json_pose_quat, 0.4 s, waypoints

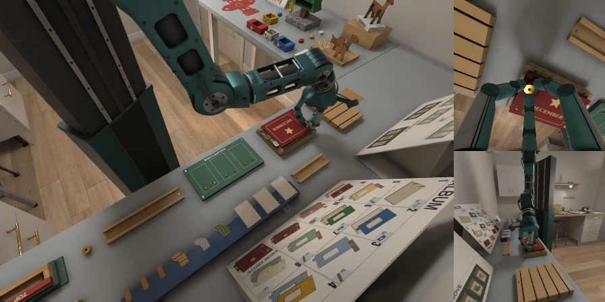R 365 337 56, 0 0 -100, -52 -86 0, 17, tips 0 -16 152, 14 8 153, -15 9 153. Base. Camera 367 -233 607, -28 50 -82, 88 47 -1
{"arm": {"position": [0.365, 0.337, 0.056], "rotation": [0.000, 0.963, -0.269, 0.002], "gripper": 0.017, "thumb": [0.000, -0.016, 0.152], "index": [0.014, 0.008, 0.153], "middle": [-0.015, 0.009, 0.153]}, "base": [0.000, 0.000, 0.000]}

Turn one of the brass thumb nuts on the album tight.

{"arm": {"position": [0.365, 0.337, 0.055], "rotation": [0.003, 1.000, 0.008, 0.001], "gripper": 0.021, "thumb": [0.000, -0.019, 0.151], "index": [0.016, 0.009, 0.153], "middle": [-0.017, 0.010, 0.153]}, "base": [-0.001, 0.000, 0.000]}
